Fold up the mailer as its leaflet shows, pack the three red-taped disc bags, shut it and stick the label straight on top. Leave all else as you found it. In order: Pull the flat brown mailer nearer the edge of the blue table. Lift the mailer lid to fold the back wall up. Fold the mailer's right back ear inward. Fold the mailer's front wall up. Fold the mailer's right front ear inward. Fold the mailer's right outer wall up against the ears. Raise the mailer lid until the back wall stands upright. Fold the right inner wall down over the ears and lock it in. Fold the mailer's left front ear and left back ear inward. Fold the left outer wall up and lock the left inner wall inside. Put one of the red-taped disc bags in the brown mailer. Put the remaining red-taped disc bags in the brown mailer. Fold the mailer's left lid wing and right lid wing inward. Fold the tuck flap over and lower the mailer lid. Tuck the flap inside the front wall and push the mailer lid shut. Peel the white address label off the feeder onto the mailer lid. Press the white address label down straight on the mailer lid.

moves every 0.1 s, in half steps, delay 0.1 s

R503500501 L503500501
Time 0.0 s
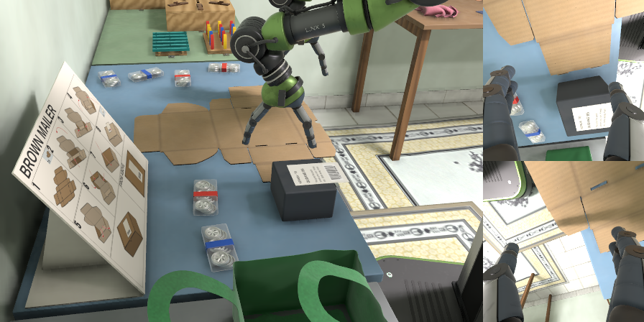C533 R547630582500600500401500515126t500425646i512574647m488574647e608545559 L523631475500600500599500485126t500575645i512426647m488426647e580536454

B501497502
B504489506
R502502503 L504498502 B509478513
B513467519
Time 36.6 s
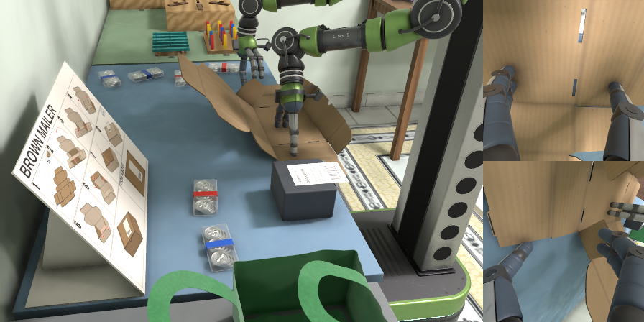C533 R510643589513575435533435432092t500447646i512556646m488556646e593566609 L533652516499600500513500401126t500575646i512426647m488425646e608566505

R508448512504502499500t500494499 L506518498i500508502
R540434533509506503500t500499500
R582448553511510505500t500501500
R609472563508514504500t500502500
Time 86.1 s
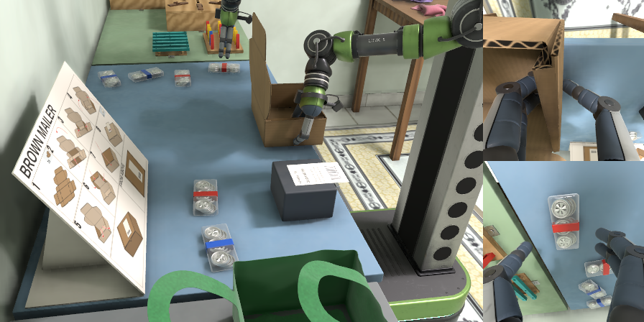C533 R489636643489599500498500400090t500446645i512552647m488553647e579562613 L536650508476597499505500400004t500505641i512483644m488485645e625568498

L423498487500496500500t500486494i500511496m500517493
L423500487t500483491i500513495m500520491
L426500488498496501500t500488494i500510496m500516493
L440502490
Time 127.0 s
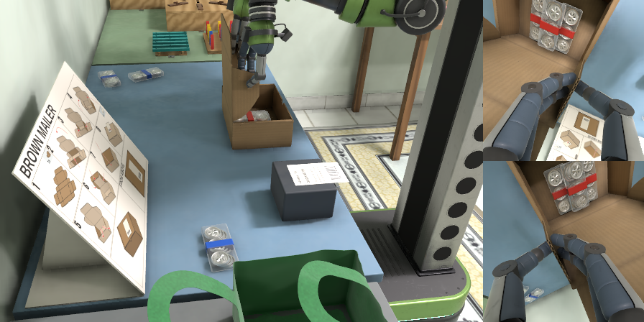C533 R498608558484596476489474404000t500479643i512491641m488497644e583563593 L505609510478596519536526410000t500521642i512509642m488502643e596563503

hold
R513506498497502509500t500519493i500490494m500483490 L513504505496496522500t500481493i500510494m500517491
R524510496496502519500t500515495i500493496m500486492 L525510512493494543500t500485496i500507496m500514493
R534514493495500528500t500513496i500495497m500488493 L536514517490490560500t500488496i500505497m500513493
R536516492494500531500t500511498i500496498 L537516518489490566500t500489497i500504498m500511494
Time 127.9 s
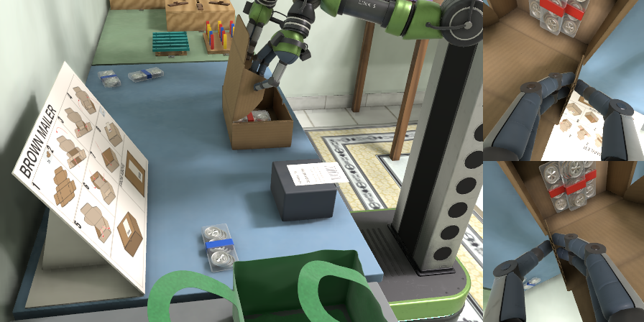C533 R505611557462588473495469405000t500477644i512492643m488495643e601567601 L511612513432573507528535410000t500521643i512507642m488503644e629568497

R528524502495498532500 L532526507494490569500t500493499m500508496
R528526502495498532500t500507498 L531528506496490568500t500494499
R528528502495498532500 L529528507497492570500i500503499m500508495
R526530502495498532500 L527530504500492570500t500493498m500510494
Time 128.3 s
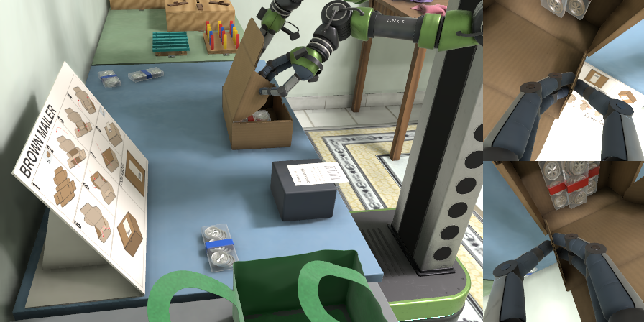C533 R509614557446579471502467406000t500477644i512493643m488495643e612568608 L515615514409542500519540410000t500522644i512507643m488502645e639567491

R525532505498494533500m500495497 L525532505500492570500
R523534506502492535500 L524532503500492570500m500511494
R523534509506490537500m500494497 L522532504500494570500t500493499
R522532507508488536500 L519530504502496567500t500494499m500512493
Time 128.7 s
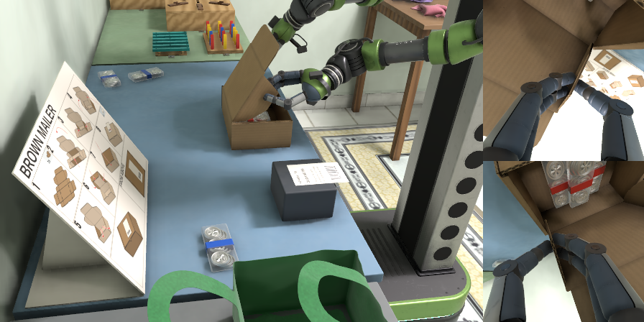C533 R513619558433568470511468406000t500477644i512492643m488495644e620568614 L519619514400504495506544410000t500521643i512508643m488501646e635568492

R515524504505490525500 L515520504502498549500
L509510503
R506508501499498506500
Li500501499m500514491
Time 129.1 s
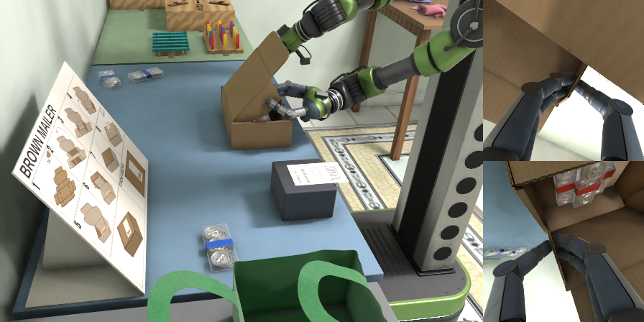C533 R515622559426559468519473406000t500477644i512492643m488495644e623567618 L521622515403478494496545411000t500522644i512508643m488501646e628568497

hold
hold
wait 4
Rt500504499i500497498m500497498 Lt500485495i500506497m500520487
R504502499t500501500i500499500m500499500 Lt500475489i500513491m500527480
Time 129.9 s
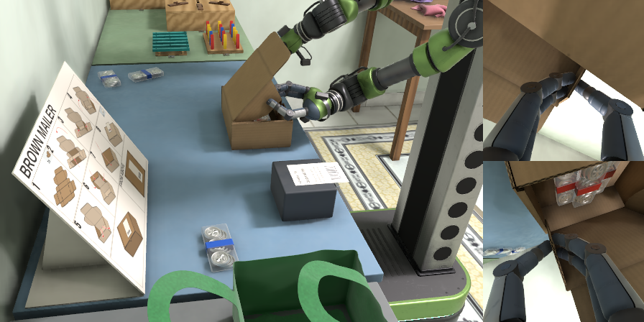C533 R515622559426559468520473406000t500477644i512492643m488495644e623567618 L521622514403478494496545411000t500522644i512508642m488501646e628568497

R512496504t500498500i500502500m500502500 Lt500475489
R523486509t500497500i500503500m500503500 Li500513492m500528479
R544470518t500496500i500504500m500504500
R563452525502498499500t500492500i500514502m500513501
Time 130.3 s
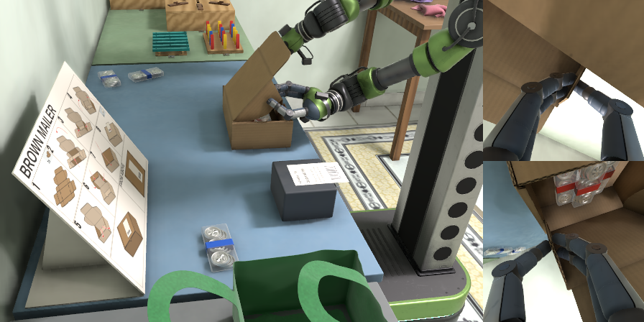C533 R517620560426559468519473406004t500474644i512494643m488497644e625567620 L521622514403478494496545411000t500520643i512509642m488501645e628568497

R575442524506488491500t500483501i500526503m500530502 Li500512492m500529478
R576436516511474480500t500476501i500540503m500537502
R574426505513460474500t500472501i500541502m500538502
R569418494511452470500t500473500i500537501m500535500
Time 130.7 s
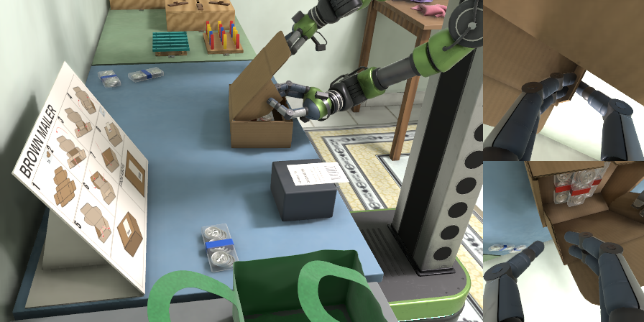C533 R529611563433565464526475407053t500455645i512523646m488527647e633563629 L521622515403478494496544411000t500520643i512509642m488501645e628568497

R558408482507444471500t500477501i500534500m500532500
R543404471502442472500i500531500m500528500
R519402458498440472500t500490499i500519500m500522499
R497406449495438472500i500513499
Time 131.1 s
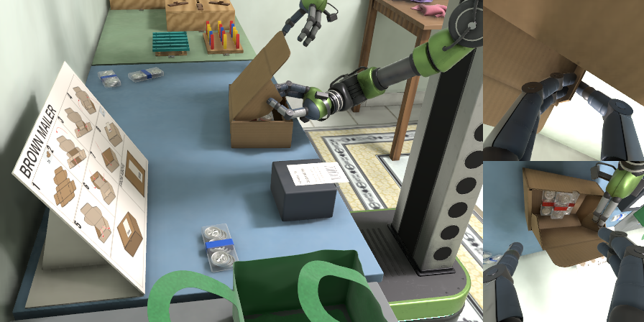C533 R538598561455575452546473415115t500429646i512561648m488561648e636563629 L521622515403478494496544411000t500520643i512509642m488501645e628568497

R474418440491438470500 Lt500477490i500511493m500530477
R455430434492440467500t500499500
R438450431492442464500
R426466432494444460500
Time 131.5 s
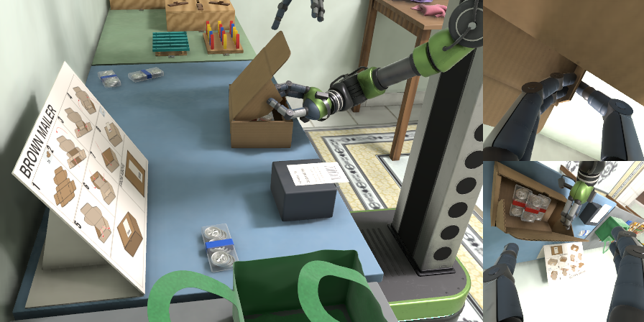C533 R534582549492578438567458439126t500425645i512574647m488574646e616568610 L521622514403478494496544411000t500520643i512509642m488501645e628568497

R419488432496446459500
R418506433499446457500
R420528433503446459500 Lt500477491m500530476
R426544432504446461500 L503500501
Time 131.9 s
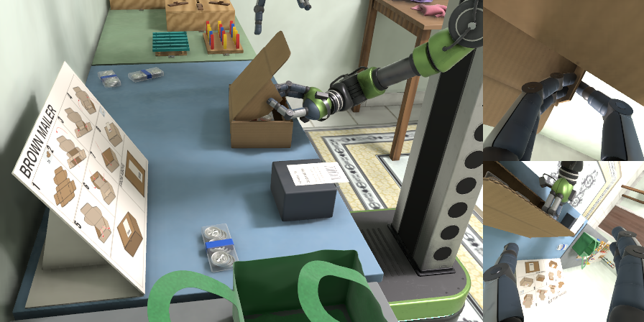C533 R523580539526574439571442460126t500425646i512574647m488574646e593566599 L521622514403478494496544411000t500520643i512509642m488501645e628568497

R436560432503446466500
R448572431502446472500
R464580433500446478500 Li500510494m500531475
R479584434497448485500
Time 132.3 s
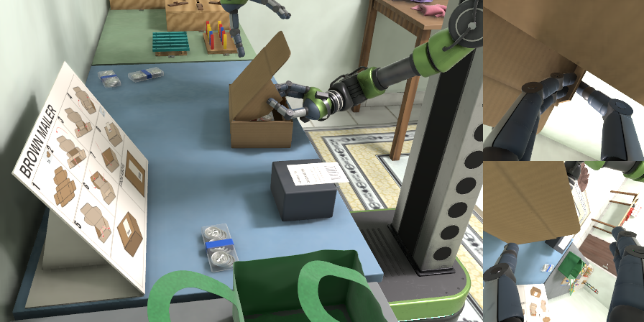C533 R512589528559566454566427481126t500425646i512574647m488574646e569555587 L521622514403478494496544411000t500521643i512509642m488502645e628568496

R492582440493452490500
R500574444491456494500
R506552462493470497500
R508530480
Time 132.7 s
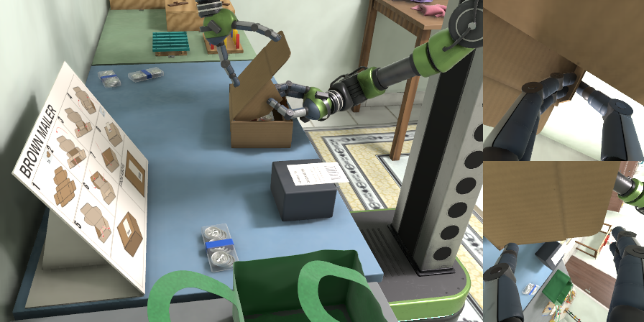C533 R509603517577558474561421505126t500425646i512574647m488574646e551537573 L521622514403478494496545411000t500521643i512509642m488502645e628568496

R508514497499496503500
Lm500531474
hold
hold
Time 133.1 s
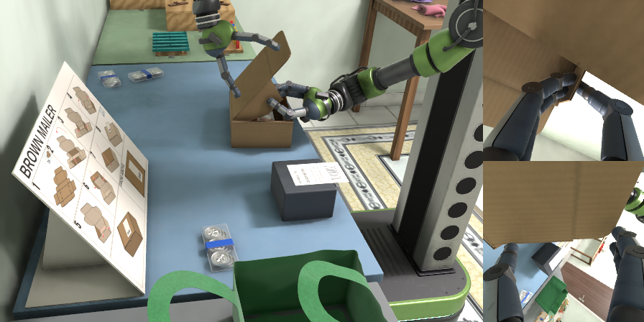C533 R509605515578558477562422508126t500425646i512574647m488574646e550536572 L521622514403478494496545411000t500521643i512509642m488502645e628568496

hold
R507508495501510497500 L501502502494500502500
R510514493501520497500 L501502502486498500500
R517520493501520497500 L501504502478496500500i500509495m500532473
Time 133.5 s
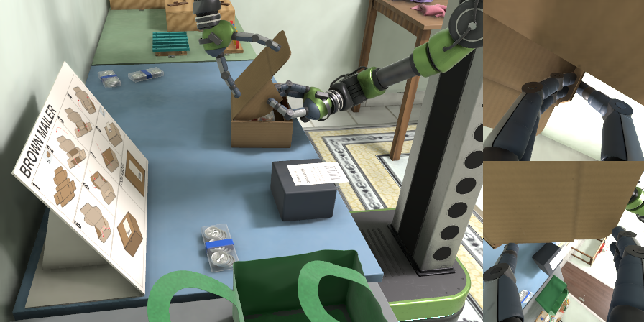C533 R510606515577558475561421506126t500425646i512574647m488574646e551536572 L521622514403478494496543410000t500521643i512509642m488502645e628568497

R522520497 L501504502477494501500
R524516500499504506500 L502504503476494500500
R528514502499502516500 L501502504476494500500
R527512504498500521500 L502502503476494500500
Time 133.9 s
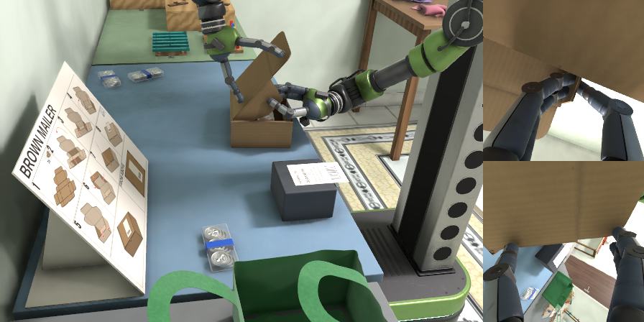C533 R512609514575559469562422502126t500425646i512574647m488574646e556543575 L521622515403478494499530405000t500521643i512509642m488504644e625568499

R524510503499500523500 L501502502478494500500
R519510504499500523500 L499500503484496501500
R517512503499500523500 Li500510494m500528476
R516516501499500523500
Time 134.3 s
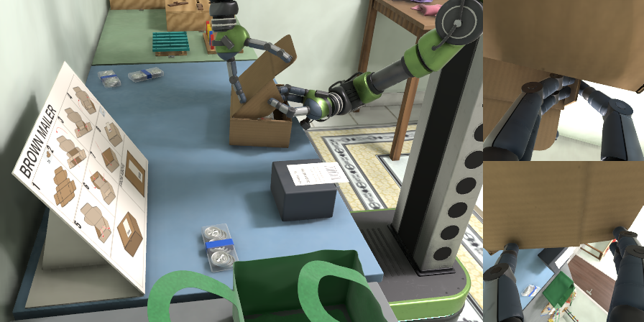C533 R515610514567567468571430502126t500425646i512576646m488574646e564549577 L521623515403478494502519402000t500521644i512509642m488506643e622568501

R516518501499498523500i500496502
R514522503499498523500i500495502
R511524502500498522500i500493503
R509526503499500520500i500491503
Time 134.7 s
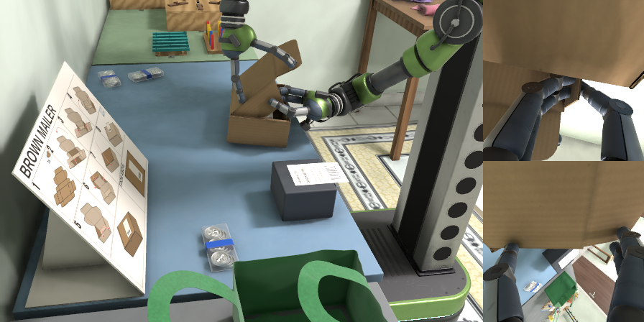C533 R516612514557576468580440503126t500425646i512579644m488574646e572555581 L521623515403478494503517402000t500521644i512509642m488506642e622568501

R507528503499498520500i500490504
R504530502498498518500i500489504
R502532503500498517500i500488504 L499496503i500511493m500526477
R499534503499500513500i500487505
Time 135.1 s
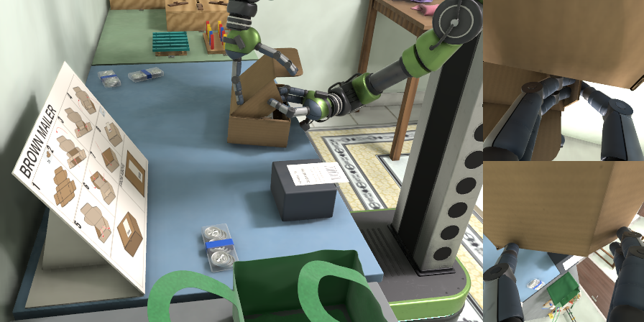C533 R516615514549581468586449503126t500425646i512578644m488574646e576557582 L521623515403478494503518402000t500521644i512509642m488506642e621568502

R495534503501500512500i500488505
R492536503i500488505
R491534501500500507500t500501500
R494526502i500488504
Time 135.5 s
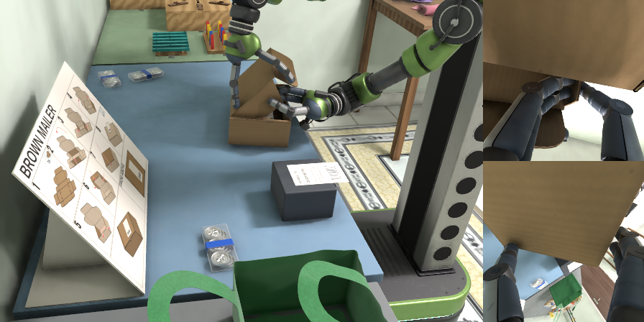C533 R514619514544584468589454503126t500424645i512575646m488574646e576558582 L521623515403478494503518402000t500521644i512509642m488506642e621568502

R498518501i500489504
hold
hold
Ri500487505
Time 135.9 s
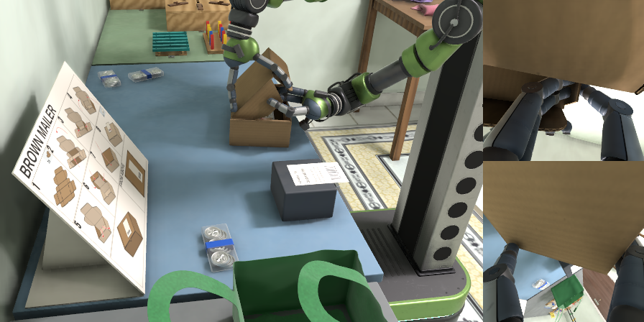C533 R513621514543584467589455503126t500425645i512577646m488574646e576558582 L521623515403478494503518402000t500521644i512509642m488506642e621568502

Ri500486505
R508506504501502504500t500509500i500494502m500491500 Lt500487496i500505497m500514490
R513500508500508507500t500513500i500497501m500487500 L504498502t500501500i500501500m500501500
R518492509500510510500t500513500m500499500 L508500502t500501500i500499500m500499500
R522488507t500514501m500502501 L513504501t500502500i500497500m500497500
R521484505t500514501i500498501 L523508501t500502500i500495501m500496500
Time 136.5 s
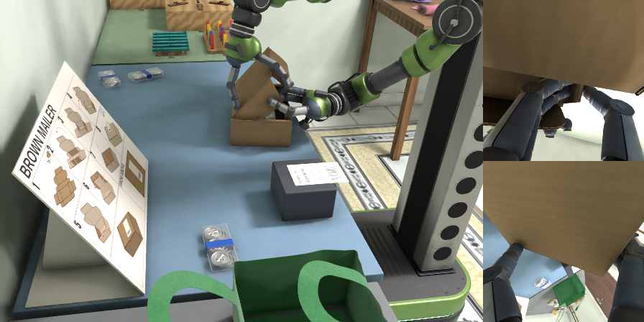C533 R514620515539585466591458500121t500435645i512576646m488571645e581560585 L521623515403477494502518402001t500525644i512509642m488505643e622568501

R518482502t500514500 L536512502t500506500i500486502m500487501
R517482500501500502500t500513500 L547516502t500507501i500477504m500480503
R517482500t500513500 L554516504t500506501i500478504m500481503
R514482500t500513500 L558514496502504499500t500501501i500484503
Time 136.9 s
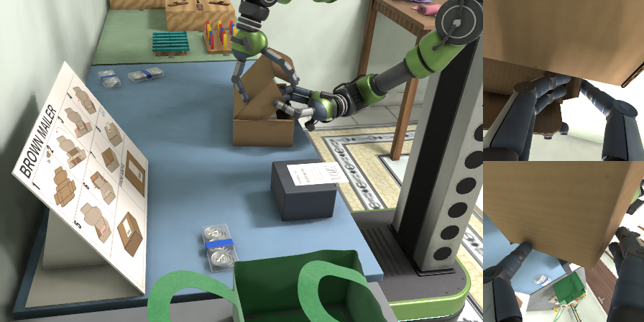C533 R517617515537586466592460499110t500448645i512578645m488573646e583561586 L527624515403477494502518402022t500530645i512493645m488491645e624568500

R514482500499500498500t500513500 L559512484508512497500t500497500i500491501m500493501
R514486503t500505500i500492503m500494502 L566512469512520497500t500494500
R513488501499500503500 L575512458517524493500t500493500
R511492502502500506500t500503500i500489502m500492501 L591510449522528490500t500493500m500499500
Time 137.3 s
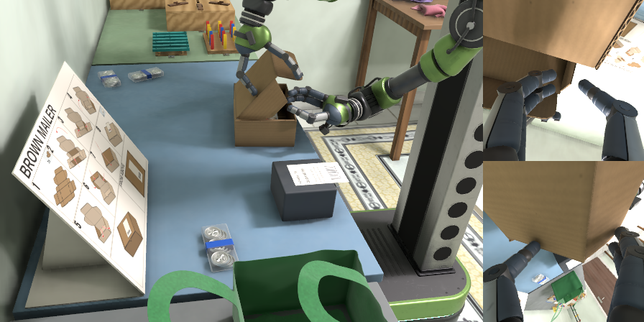C533 R519614515538586465591459499097t500458645i512575646m488571647e584562587 L537626512402479500496522403030t500528645i512481646m488481646e634568490

R511494502501500509500 L609506440529530482500t500494500
R509494503500500510500t500504500i500493501m500496500 L594496428530520470500
R511494502500500510500t500504500i500493501m500497500 L551478419528500456500
R509496503500500510500t500505500m500497500 L501466420519484450500
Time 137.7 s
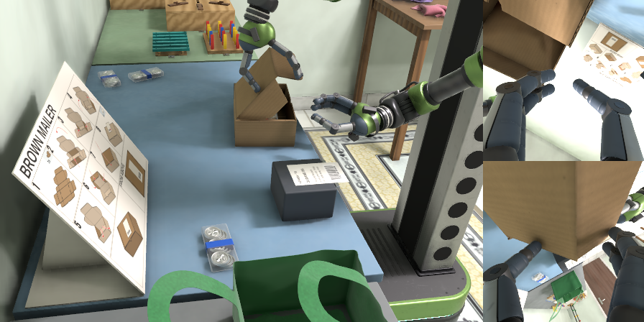C533 R520612515534588466593464499088t500460645i512568647m488564648e587563588 L552627501401491511487538409024t500521645i512480646m488481646e656560473

R508496504500500510500i500494501m500497500 L460464428507480457500
R508498504500500510500t500504500i500495501m500497500 L437470434497484463500
R509498506500500510500t500504500i500494501m500497500 L420478429490488468500
R511498505501500512500t500504500m500497500 L405484415486492466500
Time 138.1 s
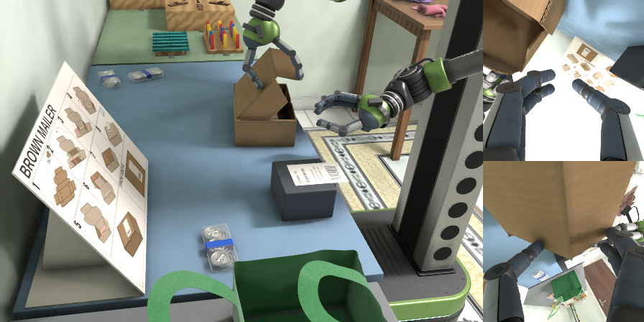C533 R522611516529589466595469499081t500464645i512565647m488560648e590564589 L546623489401516500507543410024t500521645i512480646m488481646e669558489

R511496502500500514500t500504499i500494500 L396490402485496464500
R511496502500500517500t500504499m500497499 L390498393484504463500
R512496504500500517500t500504499i500495500 L389506392486510461500
R512494504500500517500t500504500i500495501m500497500 L390514396489518459500
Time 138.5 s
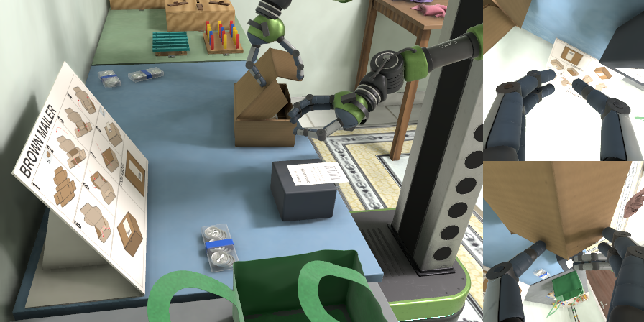C533 R523610516521592466597477498074t500467645i512561647m488557648e594565592 L528622473407536497516533407024t500521645i512480646m488480646e654564503

R514494503501500519500t500504500i500495500m500497500 L389522406494526456500
R514494503500500522500t500504500i500495500 L385532424499534452500
R514496503499500520500t500504500i500495500m500497500 L383542457505542448500
R511498502499498516500t500504500i500495500m500497500 L386550508514546442500
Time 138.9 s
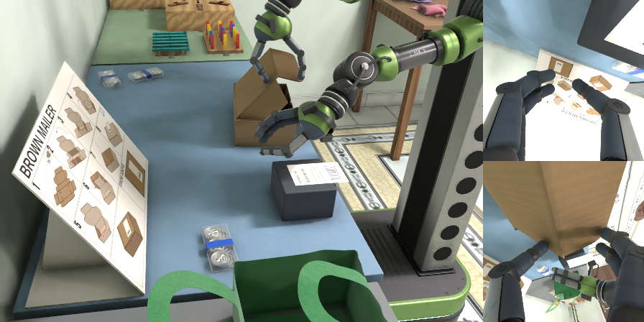C533 R524609516513593466599486498067t500471645i512557647m488554647e598566594 L511625459417555506511527404024t500521645i512480646m488480646e635568502

Rm500496500 L398550560521544442500
R504502502t500504499i500495500 L417546605524538447500
Rt500505499i500494500m500496500 L437540631524530454500
R502502503501500502500t500506499i500492501m500496500 L453534644524522461500
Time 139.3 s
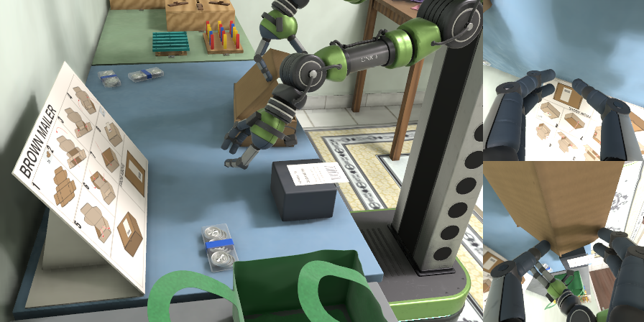C533 R525609516507594466600492499062t500473645i512555647m488550647e601567596 L493635468445577533496537407024t500521645i512480646m488480646e603565491

Rt500506499m500496500 L464528649521516466500
Rt500508499i500490501m500496500 L472524646518510470500
Rt500509498i500488500m500495500 L477522640516508474500
Rt500509498i500487500m500495500 L480518633514506478500
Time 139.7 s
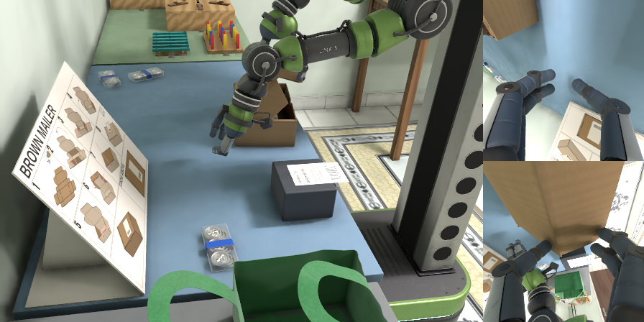C533 R525609517506594466600493499058t500475645i512556647m488546647e601567596 L486640492464581547497549413024t500521645i512480646m488480646e589560494

Rt500510497i500486500 L485514609512504482500
Rt500511497m500496500 L492508569
Ri500484500
Rt500512496m500495499
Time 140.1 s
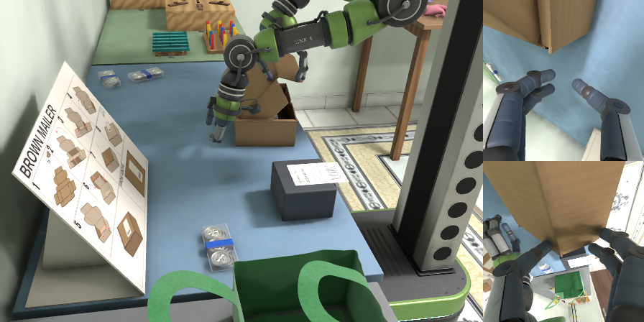C533 R525609517506594466600493499057t500476645i512556647m488543647e601567596 L484642509472581552500554416024t500521645i512480646m488480646e582557497

Rt500513496i500483500m500494499
Rt500514495i500482500
Rt500514495i500481500m500494500 L504500499
Rt500515495m500494500 L522500500501498502500
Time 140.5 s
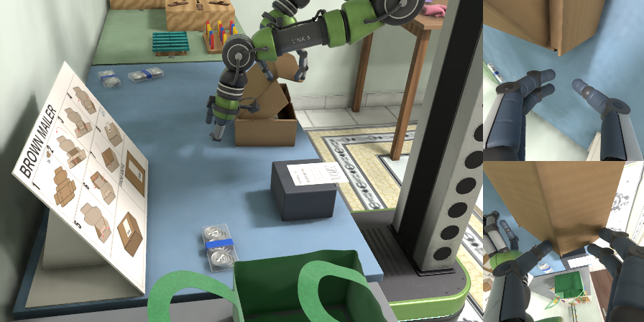C533 R525609517506594466600494499055t500476644i512556647m488542646e601567596 L484643510473581552500554416024t500521645i512480646m488480646e581557497

L542500501501496502500
R509508499499496498500t500514496 L553500500
R513514498500494500500t500513496i500481500m500495500 L550500499500496500500
R516520499500494507500i500482500 L534500501
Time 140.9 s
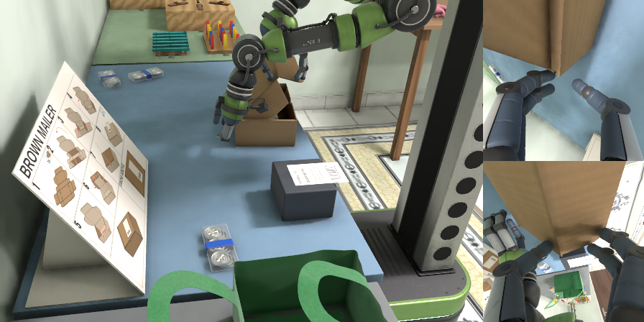C533 R526609517506594466600494500055t500477644i512557646m488541647e601567597 L491642509471580552501555416024t500521645i512480646m488480646e590561497

R513524498501496519500m500496500 L517502500
R509524499499498527500
R506526498500498532500
R503526501499498530500t500513496i500479500m500493500
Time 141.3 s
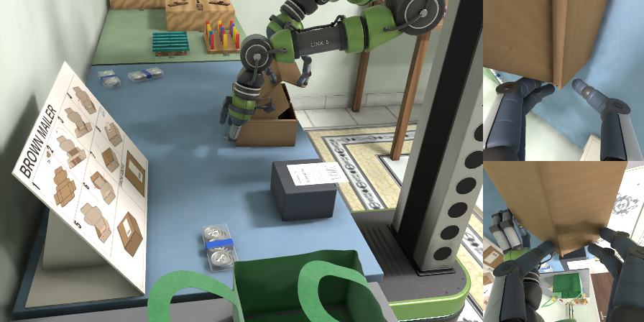C533 R527612517496594465600505501054t500478643i512558646m488542646e605568599 L493642510471580552502555416024t500521645i512480646m488480646e592562497

R502528499501498526500
R497530499500498522500
R493534500502500513500
R487528499t500505501i500488500m500496500
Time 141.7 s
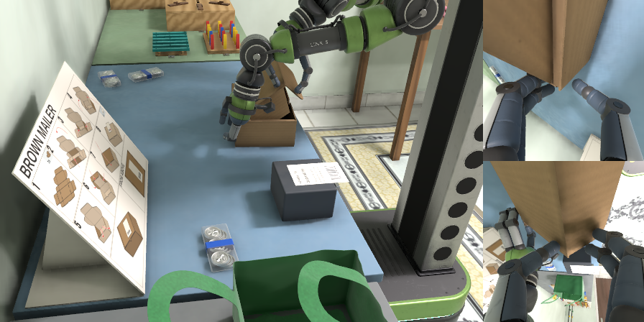C533 R527616516482592465598520502036t500488640i512546647m488537646e609568603 L493643509471580552502555416024t500521645i512480646m488480646e592562497

R486528500500500500500t500497503i500494500m500501500
R486528500501500497500t500494504i500497500m500503500
R488528501501500494500
R493528500i500498500m500501500
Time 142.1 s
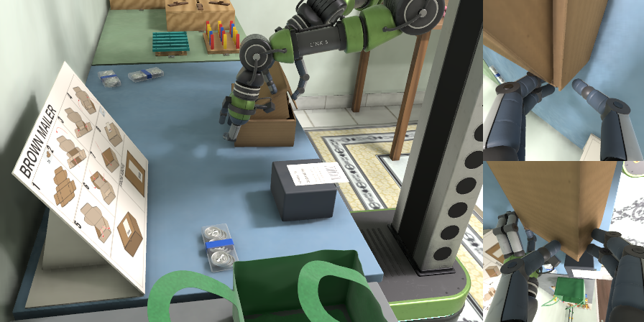C533 R525620516483592466598519502042t500486643i512547647m488542646e608568602 L493642509471580552502555416024t500521645i512480646m488480646e592562497

R497526499t500497501m500500501
R503524501t500497501m500499500
R506522501t500497501i500496500m500498500
R508522502499500503500t500497501m500498500
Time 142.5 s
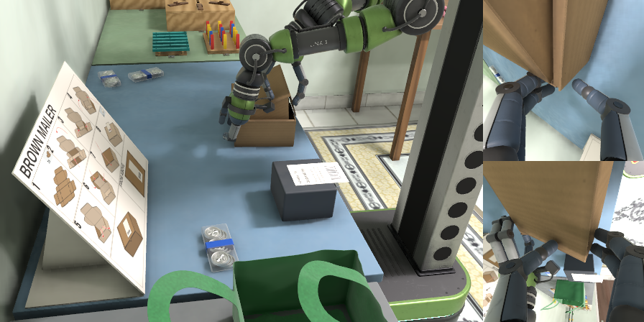C533 R525624516484593466598518502048t500483644i512550647m488546646e607568602 L493642509471580552502555416024t500521645i512480646m488480646e592562497

R510524500 Li500500501
R510524500499500503500i500495500
R510522500m500497500
R507518500
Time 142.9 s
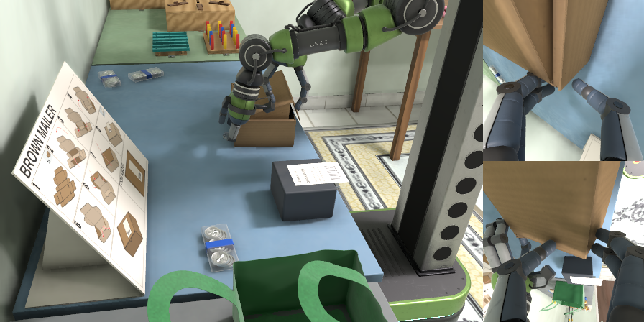C533 R526627517482592465598519502052t500481645i512552646m488547646e608568603 L493642509471580552502555416024t500521645i512480647m488480646e592562497

hold
Li500500499
hold
hold
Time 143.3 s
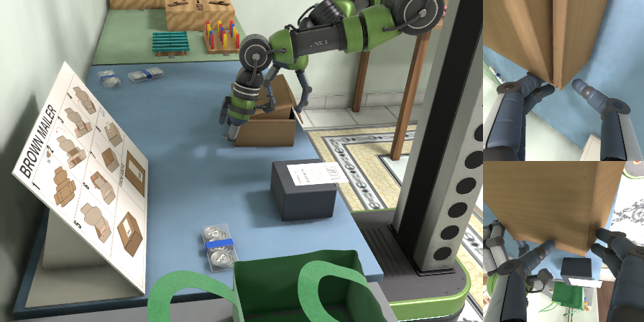C533 R527628517482592465598519502052t500480645i512552646m488547646e608568603 L493642509471580552502555416024t500521645i512480647m488480646e592562497

hold
R510500500501498512500
R523498501500496524500
R531496503499496537500
R534496503497498546500t500486500i500484500m500490500
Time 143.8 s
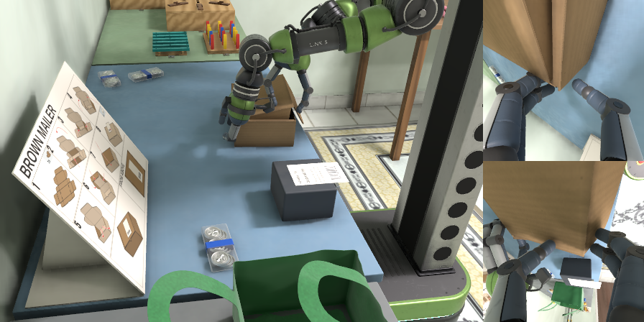C533 R529628517476591466596527503050t500480645i512550646m488545646e611568606 L493643509471580552502555416024t500521645i512480647m488480646e592562497

R526496502497498548500t500483500i500483500
R517496500497498541500i500482500 Li500501500
R507498500499498527500t500493500i500484499
R502498499i500485499
